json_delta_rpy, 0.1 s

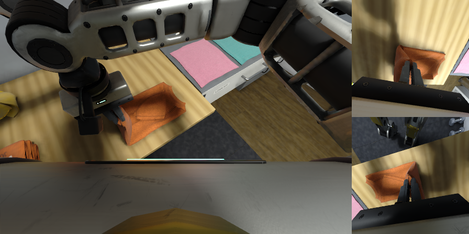R 244 154 1026, -3 4 -100, -52 85 5, 6. L 385 243 1026, 8 -12 -99, 52 -84 14, 7. Base. Head 0 64. Camera 102 0 1325, 44 0 -90, 0 -100 0

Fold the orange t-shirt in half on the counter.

{"right": {"position": {"x": -1.4, "y": 2.1, "z": 0.0}, "rotation": {"roll": 0.0, "pitch": 0.0, "yaw": 0.4}}, "left": {"position": {"x": -2.3, "y": 3.6, "z": 0.0}, "rotation": {"roll": 0.0, "pitch": 0.0, "yaw": 0.4}, "grip": 0.07}, "base": {"forward": 0.0, "left": 0.0, "turn_left": -0.5}}
